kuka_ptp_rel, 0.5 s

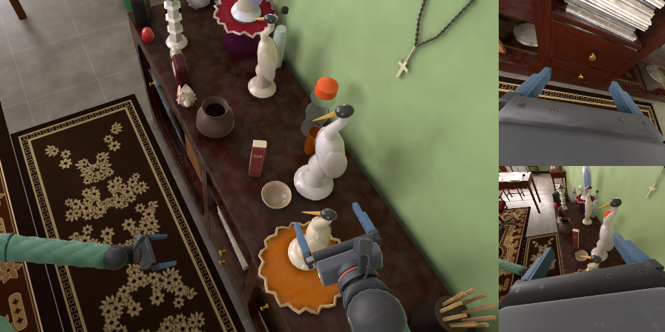R joints 99 93 -49 128 -73 61 0, 524 -436 1233, 81 45 -37, 55 -80 24, 110. L joints 33 48 -80 121 -2 -28 -122, 559 9 435, 53 -69 -48, -74 -66 12, 110. Torso joints 414. Camera 201 -327 1937, 48 9 -87, 31 -95 7

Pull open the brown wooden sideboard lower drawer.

R: PTP_REL {A1 0.01, A2 -0.06, A3 0.03, A4 -0.04, A5 -0.01, A6 0.06, A7 0.02}
L: PTP_REL {A1 -0.08, A2 0.02, A3 -0.31, A4 0.04, A5 0.14, A6 -0.36, A7 -0.42}
